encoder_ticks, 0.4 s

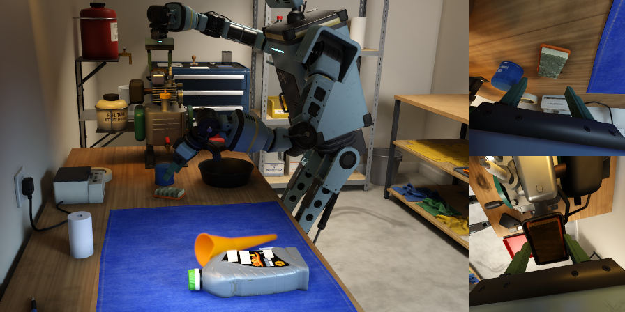R joints 126 14 -96 59 -75 96 -46, 600 -114 1123, 0 0 -100, 100 0 0, 65. L joints 44 34 -1 82 50 -78 150, 591 421 858, 50 -26 -82, 45 89 0, 75. Torso joints 461. Base. Camera 685 1890 1353, -19 -94 -29, -98 19 2
3483,2211,951,2715,1191,3146,1530,65,2554,2437,2035,2981,2618,1166,3758,75,461,0,0,2048

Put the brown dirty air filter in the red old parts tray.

3483,2211,951,2716,1191,3145,1531,59,2554,2437,2035,2981,2618,1165,3758,75,461,0,0,2048
